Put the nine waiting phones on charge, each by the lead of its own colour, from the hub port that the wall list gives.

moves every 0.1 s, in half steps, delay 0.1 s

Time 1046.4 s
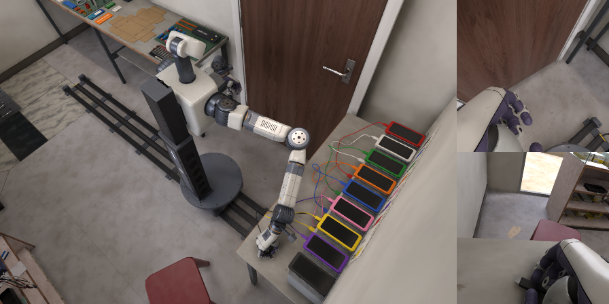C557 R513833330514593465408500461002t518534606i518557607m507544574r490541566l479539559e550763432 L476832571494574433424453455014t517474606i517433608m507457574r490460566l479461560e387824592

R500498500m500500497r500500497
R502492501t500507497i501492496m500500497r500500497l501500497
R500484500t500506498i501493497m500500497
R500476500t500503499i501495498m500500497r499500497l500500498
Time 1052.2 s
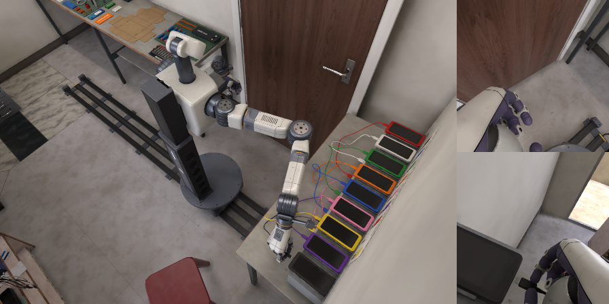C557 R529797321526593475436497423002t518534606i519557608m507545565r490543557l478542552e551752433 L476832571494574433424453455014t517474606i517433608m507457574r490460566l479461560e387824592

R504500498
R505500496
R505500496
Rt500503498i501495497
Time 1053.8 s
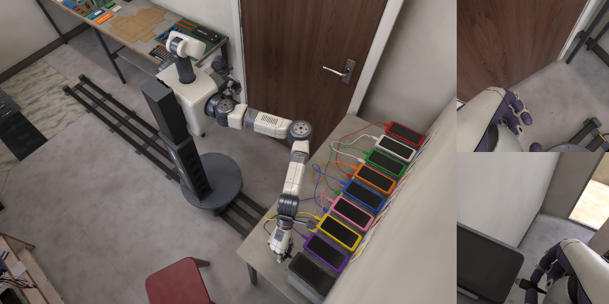C557 R529797321526593475436497423002t517534606i518557608m507545563r490543556l478542551e551753433 L476832571494574433424453455014t517474606i517433608m507457574r490460566l479461560e387824592

R502500497m500500501r500499501l501500501
R502500497
hold
Rt501503498i501495497
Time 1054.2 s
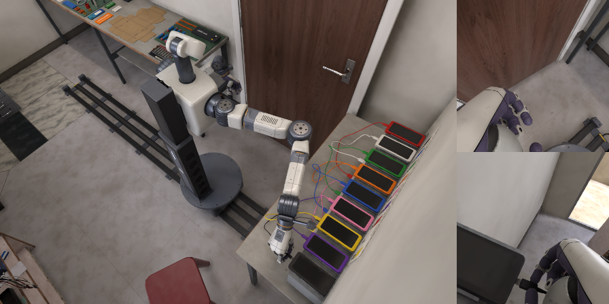C557 R529797320526593475436497423002t517534606i518557608m507545564r490542558l479541552e550753432 L476832571494574433424453455014t517474606i517433608m507457574r490460566l479461560e387824592

Rt501502499
Rt501503499
Rt501504498i501494497m500500499r500501499l500500499
hold
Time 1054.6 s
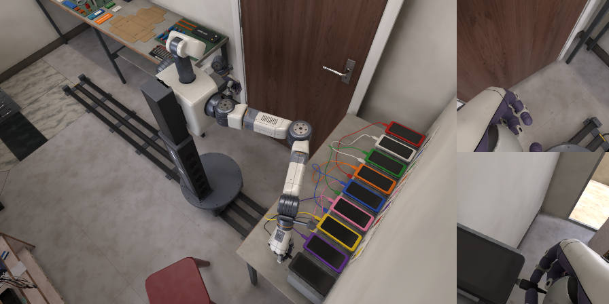C557 R529797320526593475436497423002t517534606i518557608m507545564r490542558l479542552e550753432 L476832571494574433424453455014t517474606i517433608m507457574r490460566l479461560e387824592

Rt501506497i502493496r500501498
Ri502492495m500500499
Rt501507497
hold
hold
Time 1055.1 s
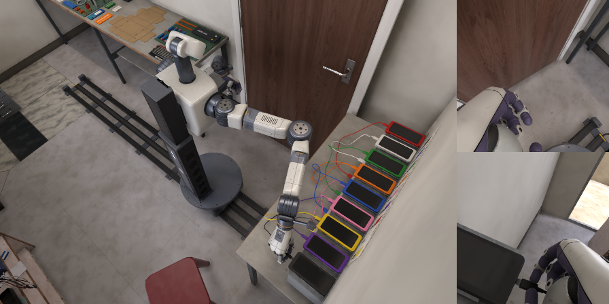C557 R529797320526593475436497423002t517534606i519557608m507545563r490543556l478541551e550753432 L476832571494574433424453455014t517474606i517433608m507457574r490460566l479461560e387824592

R500500500
hold
Rt501505497i501493496
R502498501t500503498i500495497
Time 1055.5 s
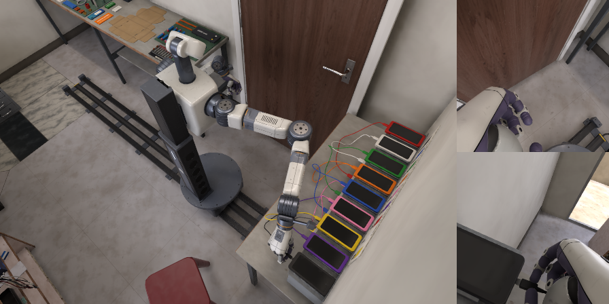C557 R529797320526593475436497423002t517534606i519557608m507545563r490543556l478541551e550753432 L476832571494574433424453455014t517474606i517433608m507457574r490460566l479461560e387824592

Rt501502499i500496498m500500501
R500498500t500502499r500500501l500500501
Rm500500502r500499501
hold
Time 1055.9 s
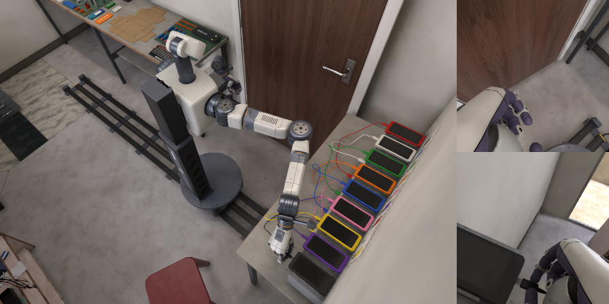C557 R529797320526593475436497423002t518534606i519557608m507545564r490543556l478541551e551753432 L476832571494574433424453455014t517474606i517433608m507457574r490460566l479461560e387824592

hold
R495500504497512498500
R490500510495524497500
R490500513495530497500
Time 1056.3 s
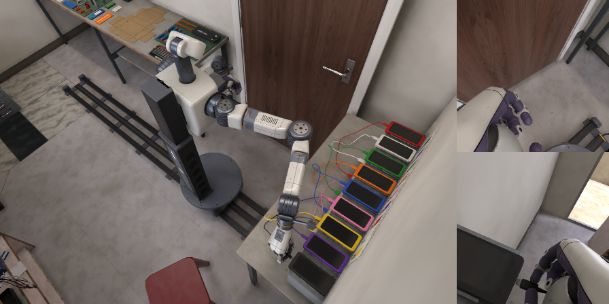C557 R529797320525593474434497425002t518534606i519557608m507545565r490542557l478541552e551753433 L476832571494574433424453455014t517474606i517433608m507457574r490460566l479461560e387824592

R490500510496528495500
R493500508498516496500
R496502502498506499500
R500500500
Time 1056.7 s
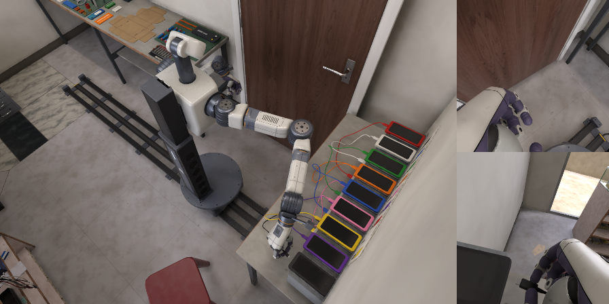C557 R527797322523591466422497438002t518534606i519557608m507545565r490542557l478541552e552755436 L476832571494574433424453455014t517474606i517433608m507457574r490460566l479461560e387824592

hold
hold
hold
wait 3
R504502498500490500500
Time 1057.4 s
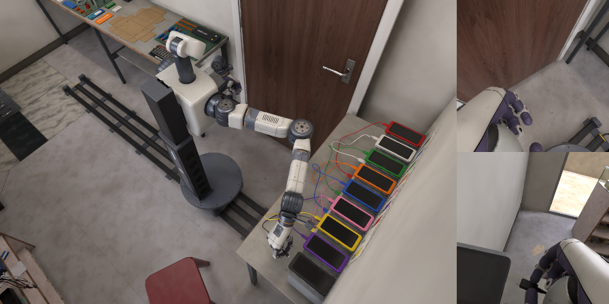C557 R527797322522591466421496438002t518534606i519557608m507545565r490542557l478541552e552755436 L476832571494574433424453455014t517474606i517433608m507457574r490460566l479461560e387824592

R508502493499480502500
R509502492499476502500
R509502492499478502500
hold
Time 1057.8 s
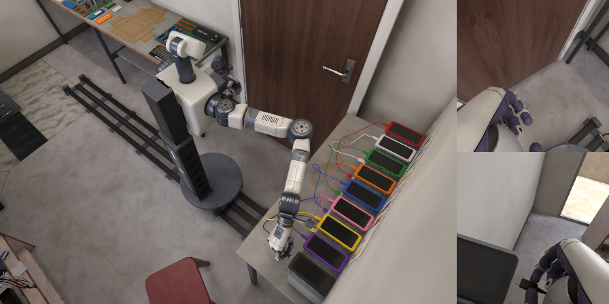C557 R529797321526591469430495429002t518534606i519557608m507545565r490542557l478541552e552754435 L476832571494574433424453455014t517474606i517433608m507457574r490460566l479461560e387824592

R502500497500496500500
hold
R500500500
hold
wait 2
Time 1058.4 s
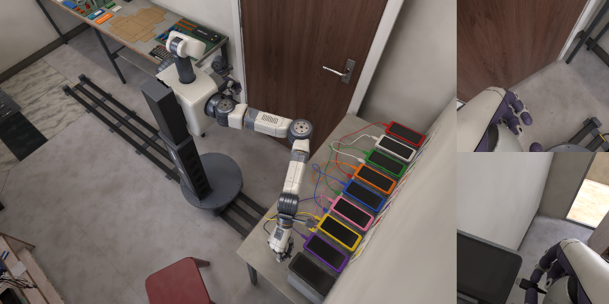C557 R529797321527591470433495426002t518534606i519557608m507545565r490542557l478541552e551753434 L476832571494574433424453455014t517474606i517433608m507457574r490460566l479461560e387824592

hold
R501500498
hold
R502500497
R504500498
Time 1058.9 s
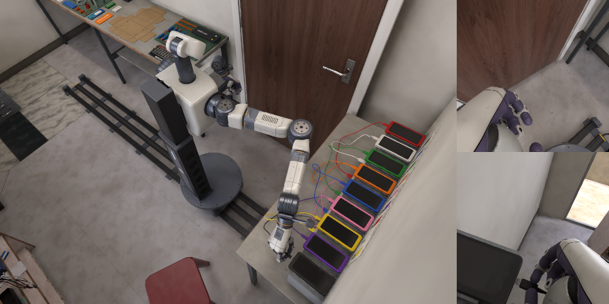C557 R529797320527591470433495426002t517534606i519557608m507545565r490542557l478541552e551753434 L476832571494574433424453455014t517474606i517433608m507457574r490460566l479461560e387824592

R504502498
R504502498
R504502498r500500501
Rt501503498i501495497r500501500
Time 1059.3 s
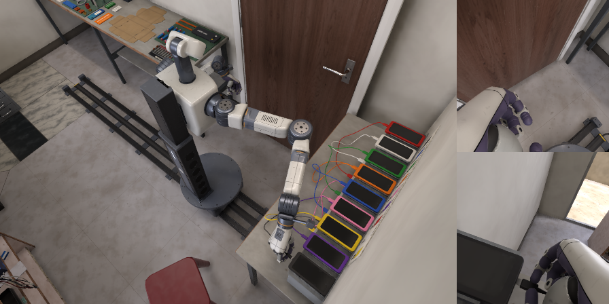C557 R530797320527591470433495426002t517534606i519557608m507545565r490542557l478541552e551753434 L476832571494574433424453455014t517474606i517433608m507457574r490460566l479461560e387824592

Rt501504498i501494497m500500499r500501499
R503500499500498500500t501505498i501493496m500500498l500500499
Ri501492496
Rt501507497i501492495
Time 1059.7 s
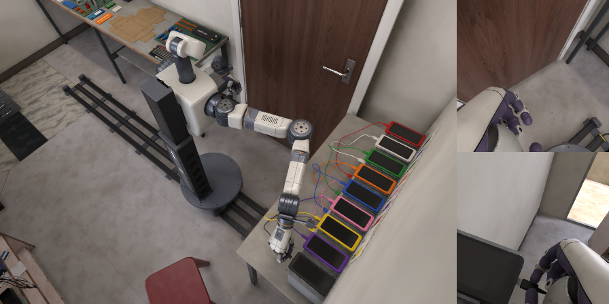C557 R530797320527591470433495426002t517534606i519557608m507545564r490543557l478541552e551753434 L476832571494574433424453455014t517474606i517433608m507457574r490460566l479461560e387824592

hold
Rt502510495i502489494l501500500
R504502498500502500500t503519488i504481486m500500502r500499501l501500501
R506500497500506500500t505528479i507474477m500500501
R508500498500508500500t505529478i507473476r499500500
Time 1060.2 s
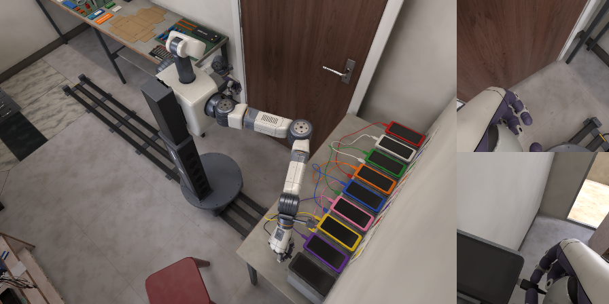C557 R530797320527591469433495426002t517534606i518557608m507545563r490543557l478541551e551753434 L476832571494574433424453455014t517474606i517433608m507457574r490460566l479461560e387824592

R509500496500508500500t505530477i507472475m500500499l500500499
Rr500501499
hold
R508502498
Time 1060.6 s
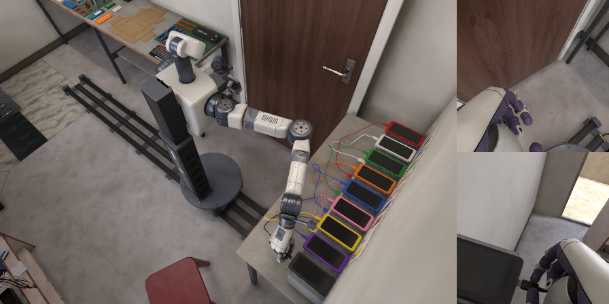C557 R530797320525591468429495430001t516536606i518558608m507545563r490543557l478541551e551754434 L476832571494574433424453455014t517474606i517433608m507457574r490460566l479461560e387824592

hold
hold
R509502496500504500500
R510502494500508500500
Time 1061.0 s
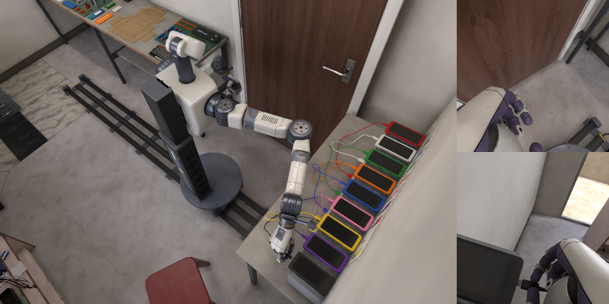C557 R530797320525591468429495430000t516536606i518558609m507545563r490543556l478541551e551754434 L476832571494574433424453455014t517474606i517433608m507457574r490460566l479461560e387824592

R510502494500510500500t507527479i508470474m500500499r500500499
R511504493500508500500
R511504493500506500500
R512504491500504500500
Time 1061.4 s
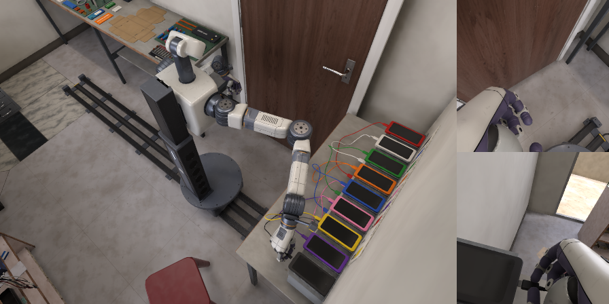C557 R530797320523591466424495435000t515537606i518559609m507545562r490543556l478541551e551755434 L476832571494574433424453455014t517474606i517433608m507457574r490460566l479461560e387824592

hold
hold
hold
hold
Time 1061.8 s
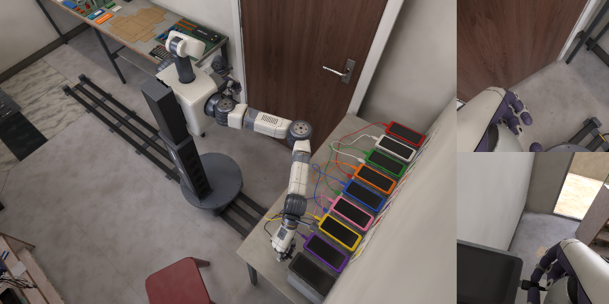C557 R530797320523591466423495436000t515537606i518559609m507545562r490543556l478541551e551755434 L476832571494574433424453455014t517474606i517433608m507457574r490460566l479461560e387824592

R512504491500502500500
R513504489
R514504487
R514506487t507528478i508470474
R517506487499500502500
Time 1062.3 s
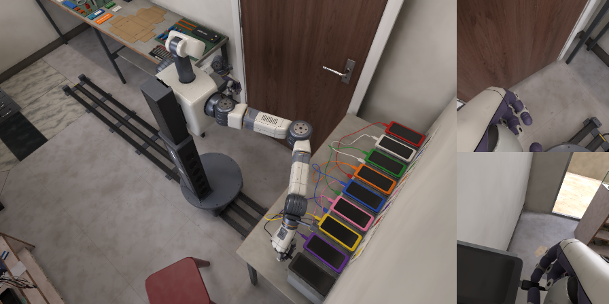C557 R530797320523591466422496437000t515537606i518559609m507545562r490543556l478541551e551755434 L476832571494574433424453455014t517474606i517433608m507457574r490460566l479461560e387824592

hold
hold
hold
R505500496500500500500t509526480
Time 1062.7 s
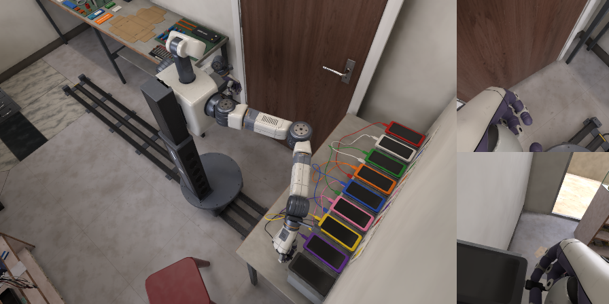C557 R532798318522591466422495437000t513538605i518559609m507545562r490543556l478541551e551756433 L476832571494574433424453455014t517474606i517433608m507457574r490460566l479461560e387824592

hold
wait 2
R506500494500498500500
R506502494
R507502492500496500500
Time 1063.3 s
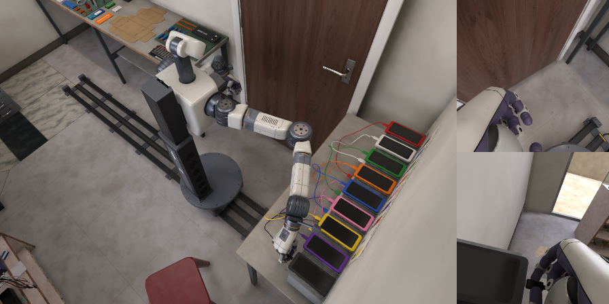C557 R532798318522591466423495437000t513538605i518559609m507545562r490543556l478541551e551756433 L476832571494574433424453455014t517474606i517433608m507457574r490460566l479461560e387824592

R509502492
R510502490500496500500
R513504489
hold
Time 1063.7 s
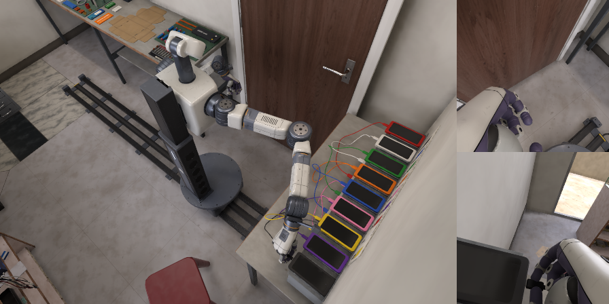C557 R532798318523591467424496435000t513538604i518559609m507545562r490543556l478541551e551756433 L476832571494574433424453455014t517474606i517433608m507457574r490460566l479461560e387824592

hold
R513502489501502503500
R513502489503508506500
R513500489505508507500
R513502489505500507500
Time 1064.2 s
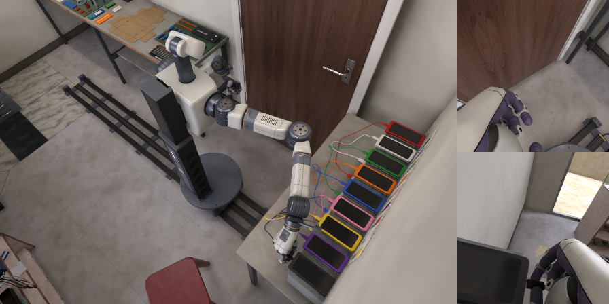C557 R532798318521592467422495437000t512539604i518559609m507545562r490543556l478541551e550756432 L476832571494574433424453455014t517474606i517433608m507457574r490460566l479461560e387824592

R511502488502486504500
R510502487501476503500e499482497
R510502487499482502500
R511502488
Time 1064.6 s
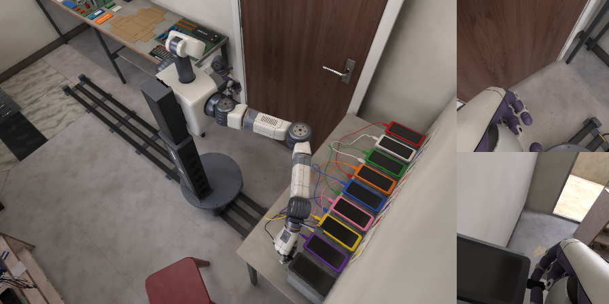C557 R532798318520594471426495432000t512539604i518559609m507545562r490543556l478541551e550755431 L476832571494574433424453455014t517474606i517433608m507457574r490460566l479461560e387824592

R513504489499504502500
R513504489500510500500
R513504489500508500500
hold
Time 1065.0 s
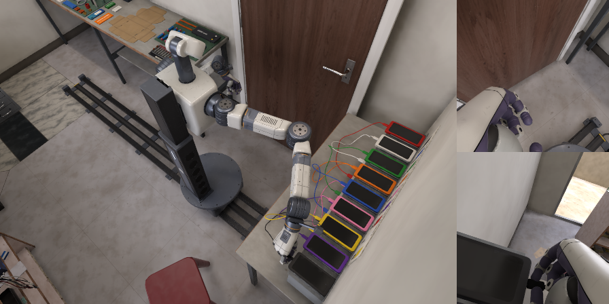C557 R532798318520594471426495433000t512539604i518559609m507545562r490543556l478541551e550755431 L476832571494574433424453455014t517474606i517433608m507457574r490460566l479461560e387824592

hold
R514502492499504502500
R514502492499510502500
hold
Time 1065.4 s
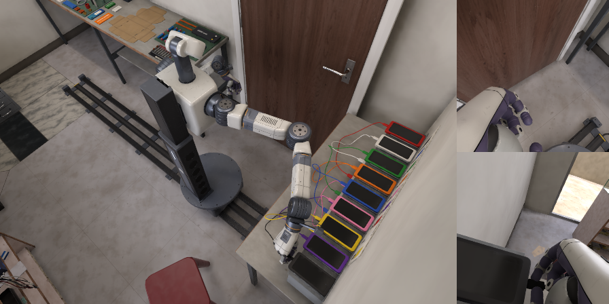C557 R532798318519594470424495435000t512539604i518559609m507545562r490543556l478541551e550755431 L476832571494574433424453455014t517474606i517433608m507457574r490460566l479461560e387824592

hold
R513502489499490502500
R511502488499480502500
R511502488498482499500
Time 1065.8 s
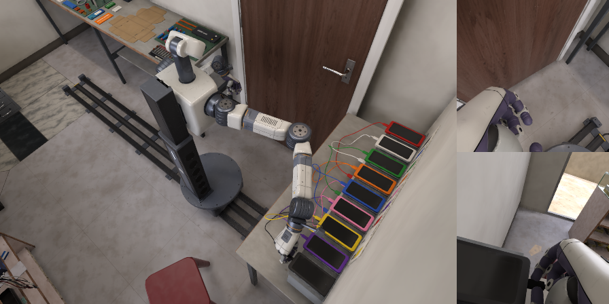C557 R532798318518594470423494437000t512539604i518559609m507545562r490543556l478541551e550755431 L476832571494574433424453455014t517474606i517433608m507457574r490460566l479461560e387824592

R514502487498494499500
R516502488499504502500
R516502488499510502500
R515502490499508502500
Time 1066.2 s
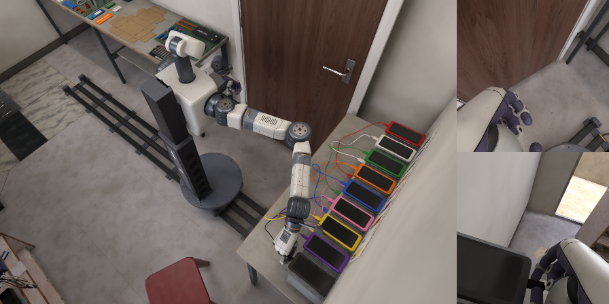C557 R532798318520594471426495433000t512539604i518559609m507545562r490543556l478541551e550755431 L476832571494574433424453455014t517474606i517433608m507457574r490460566l479461560e387824592

hold
hold
R504502493500500500500t508520487i506475482
R497500498t503507496i502490495
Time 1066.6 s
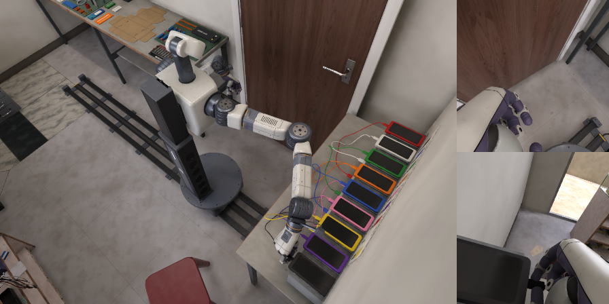C557 R533798318518594470423494437000t512539604i518559609m507545562r490543556l478541551e550755431 L476832571494574433424453455014t517474606i517433608m507457574r490460566l479461560e387824592

R495500497t500499500i500501500
R497500498t499497500i499504500
Rt499496500i499506500
Rt502491501i499508499m500499505r500498504l500500503
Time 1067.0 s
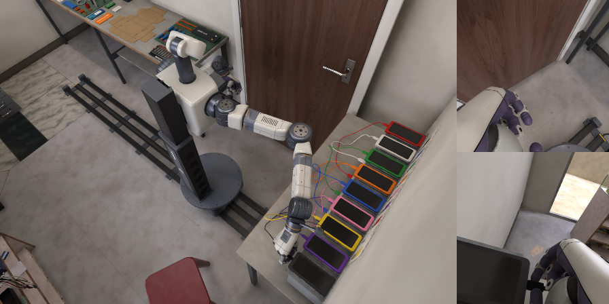C557 R532797318518594470423495437001t512536604i518560609m507545562r490543556l478541551e550755431 L476832571494574433424453455014t517474606i517433608m507457574r490460566l479461560e387824592

R493498505t505492502i500504499m500499506r500499504l500499503
R486494513t505496501m500500506r500498507l501498506
R478490522t503500501m499500506l500499504
R473490526m499500506r500500504
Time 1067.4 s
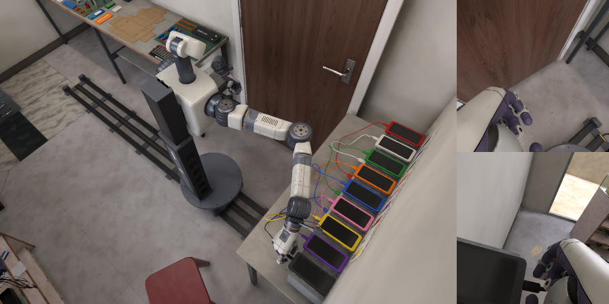C557 R530797319518594470423494437012t516528606i517566608m507544568r490541560l478540554e550755432 L476832571494574433424453455014t517474606i517433608m507457574r490460566l479461560e387824592

R482492520r500500502l500500502
R493496508t501500500m500500502r500500502
hold
Rr500500501l501500501
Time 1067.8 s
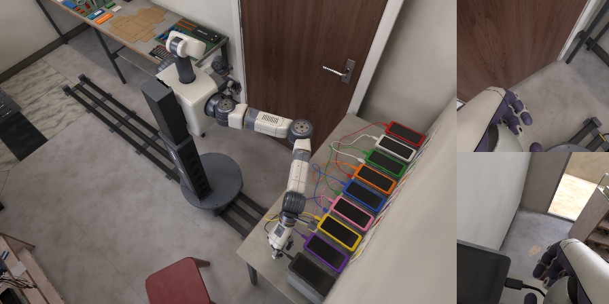C557 R527795323518594470423494437011t517529606i518566608m506544574r490541565l478540558e552754435 L476832571494574433424453455014t517474606i517433608m507457574r490460566l479461560e387824592

R499498502
R494480506
R493462517
R503452539502496501500
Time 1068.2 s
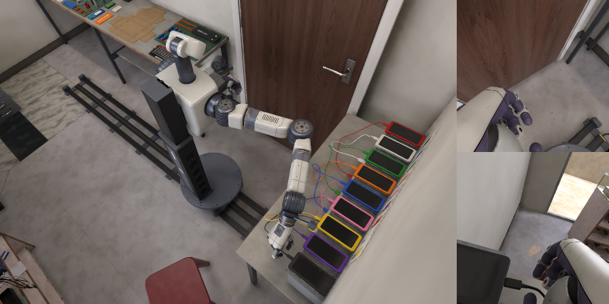C557 R526794323518594470423494437012t517528606i518566608m506544574r490541566l479540559e552754435 L476832571494574433424453455014t517474606i517433608m507457574r490460566l479461560e387824592

R522456561503492502500e520484553
R545472574503488502500e523492573
R560490580505488503500e522496582
R565502583507486504500e518502589
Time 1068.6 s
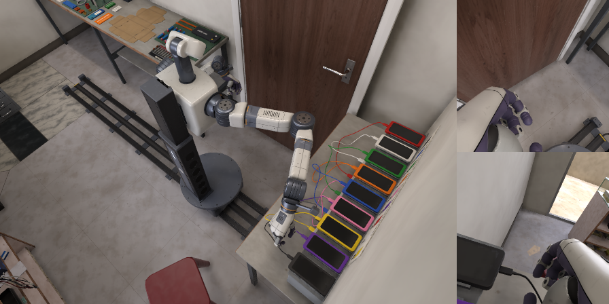C557 R530786334519594472426495433012t517528606i518566608m506544574r490541566l479540559e555752446 L476832571494574433424453455014t517474606i517433608m507457574r490460566l479461560e387824592

R567504584507486504500
R567502584505486503500
R569502585505486503500
R569502585507486504500
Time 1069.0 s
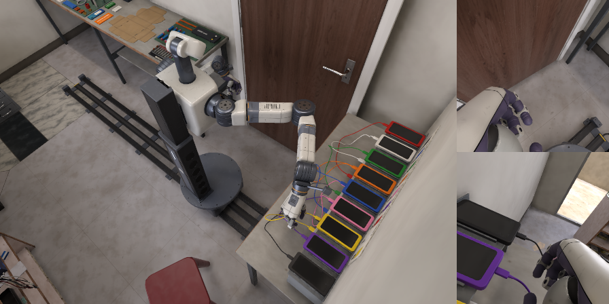C557 R544786352519596478433496426012t517528606i518566608m506544574r490541566l479540559e558753464 L476832571494574433424453455014t517474606i517433608m507457574r490460566l479461560e387824592

R567502584507486504500
R567502584508484502500
R565502583508486502500e490494570
R564502581507486504500
